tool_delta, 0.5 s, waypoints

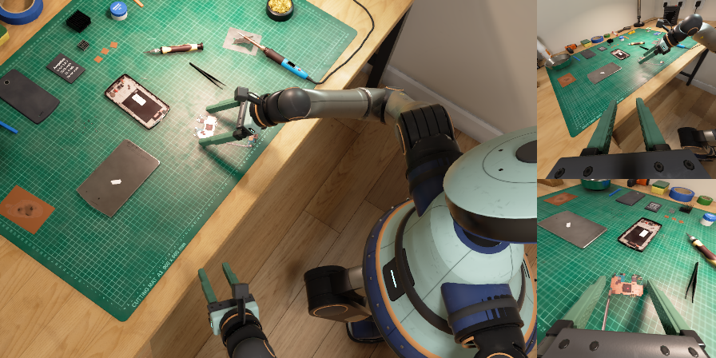R 5 1455 867, -76 64 12, 15 0 99, 75. L 27 1328 478, -28 51 81, 95 4 31, 34. Camera 2222, 8 89 45, 100 -9 0

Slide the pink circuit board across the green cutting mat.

R500500499500500500481 L500500500500500500500
